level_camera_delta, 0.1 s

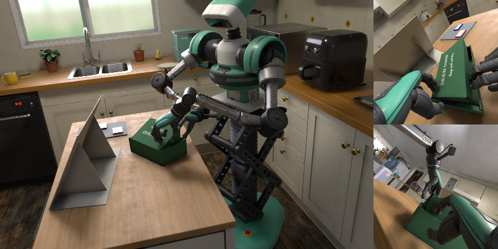R -78 589 1279, -49 61 -62, -39 -79 -48, 40, tips 15 19 124, 23 76 125, 6 73 125, -10 41 66, -21 39 59. L -126 554 1170, -4 100 4, 98 5 -18, 34, tips 15 -22 124, 23 -71 125, 7 -71 125, -10 -40 66, -21 -39 60. Base. Camera 1516, -3 39 92, 100 8 0

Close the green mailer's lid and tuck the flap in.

R510499510504500497506t500500500i501504501m500509502r500500499l500500500 L509508508499501495496t500500500i501508499m500500500r500500500l500500500 B500500500
